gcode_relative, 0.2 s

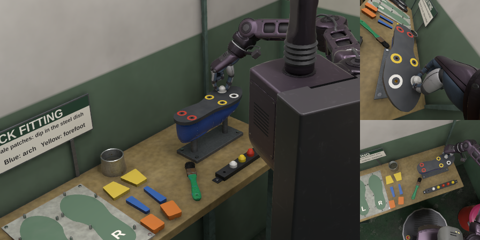R 586 -68 161, 0 -1 -100, 18 98 0, 9, tips 12 24 104, 13 54 105, 6 38 53, -8 35 48, -18 35 43. Base. Camera -838 569 959, 82 -28 -50, -35 -93 -5

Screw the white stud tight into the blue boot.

G91 G1 X-0.1 Y-0.3 Z-0.9 A-0.3 B0.1 C-17.5 S0.0
M100 (thumb) 1.0 -0.1 -0.6
M100 (ring) -1.0 0.9 -0.8
M100 (little) -0.2 0.9 -1.1
